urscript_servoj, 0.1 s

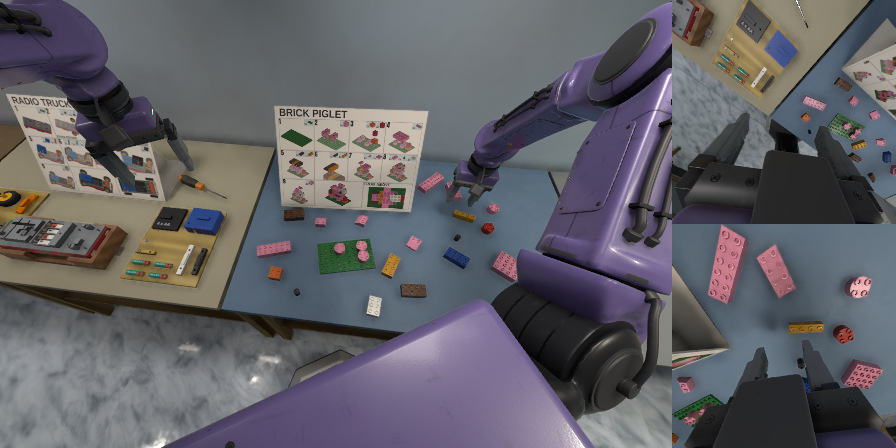R joints 140 37 -25 95 -3 -40 15, 412 -543 91, 0 1 -100, -60 -80 -1, 50. L joints 148 -3 14 79 18 -82 38, 560 145 340, 0 0 -100, 0 -100 0, 94. Torso joints 772. Base. Camera 114 -27 694, 50 -21 -84, -38 -92 0
servoj([2.4376, 0.6376, -0.4418, 1.6602, -0.0528, -0.6902, 0.2673]) # right
rq_move(119) # right
servoj([2.5868, -0.0465, 0.2370, 1.3795, 0.3213, -1.4362, 0.6701]) # left
rq_move(0) # left
set_torso([0.772])
set_base([0.000, 0.000, 0.0000])

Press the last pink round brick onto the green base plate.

servoj([2.3597, 0.8066, -0.4796, 1.4241, -0.0058, -0.7830, 0.2538]) # right
servoj([2.5864, -0.0472, 0.2369, 1.3785, 0.3215, -1.4371, 0.6708]) # left
set_base([0.000, 0.000, 0.0002])
